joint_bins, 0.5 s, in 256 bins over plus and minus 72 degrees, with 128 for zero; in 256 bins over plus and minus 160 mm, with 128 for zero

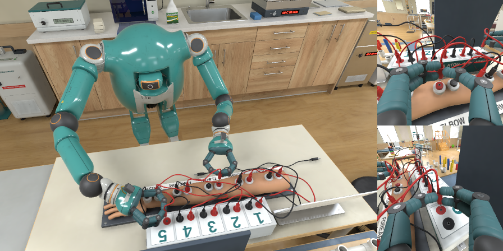R joints 77 44 -47 56 138 -35 13, 748 -96 139, 54 81 -24, 83 -55 0, 4, tips 0 -13 131, 12 7 131, -12 10 132. L joints 44 26 -14 103 18 -40 104, 671 118 130, 90 -38 -22, -39 -92 0, 4, tips 0 13 130, 12 -7 131, -12 -10 132. Torso joints 424. Base. Camera 1084 -121 780, -71 22 -67, 31 95 -1

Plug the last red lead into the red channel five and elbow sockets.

126 123 131 121 129 126 121 0 128 128 128 128 128 128 128 128 128 126 127 126 124 125 133 130 0 128 128 128 128 128 128 128 128 128 128 128 128 128
